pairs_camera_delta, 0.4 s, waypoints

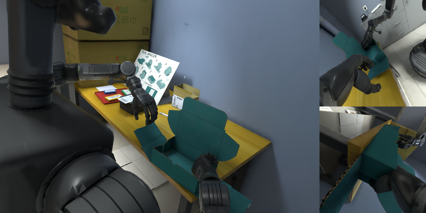R 192 225 730, 66 7 75, -68 -35 64, 0, tips 14 43 123, 22 55 126, 6 53 126, -11 43 120, -28 49 109. L -75 57 868, 0 94 35, -72 -24 65, 59, tips 15 -10 124, 21 -83 125, 4 -84 125, -12 -84 122, -28 -86 109. Base. Camera 549, 10 -90 -43

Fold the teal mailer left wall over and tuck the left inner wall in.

R: position x=-1 y=+8 z=+3 rotation rx=+1.0 ry=+0.7 rz=-1.4 thumb thumb_x=+5 thumb_y=+33 thumb_z=-20 index index_x=-3 index_y=-21 index_z=-10 middle middle_x=-2 middle_y=-11 middle_z=-6 ring ring_x=+0 ring_y=+0 ring_z=+0 little little_x=+0 little_y=+1 little_z=+0 | L: position x=-27 y=-1 z=+24 grip=-11 thumb thumb_x=+0 thumb_y=-6 thumb_z=+0 index index_x=+0 index_y=+6 index_z=+0 middle middle_x=+0 middle_y=+6 middle_z=+0 ring ring_x=+0 ring_y=+6 ring_z=+0 little little_x=+0 little_y=+6 little_z=+0 | base forward=+0 left=+0 turn_left=-0.1
